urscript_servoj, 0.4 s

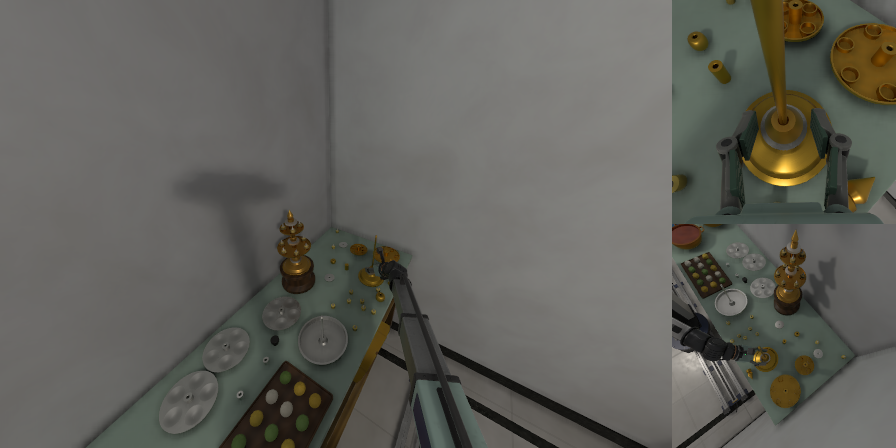R joints -27 78 168 168 34 -35 135, 849 492 71, 48 60 -64, 78 -62 0, 56. Torso joints 699. Base. Camera 31 216 909, 71 43 -56, 52 -85 0
servoj([-0.4746, 1.3528, 0.168, 0.168, 0.5909, -0.6086, 2.3547])
rq_move(106)
set_torso([0.699])
set_base([0.000, 0.000, 0.0000])

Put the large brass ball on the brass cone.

servoj([-0.4490, 1.3712, 0.138, 0.138, 0.6000, -0.6379, 2.3370])
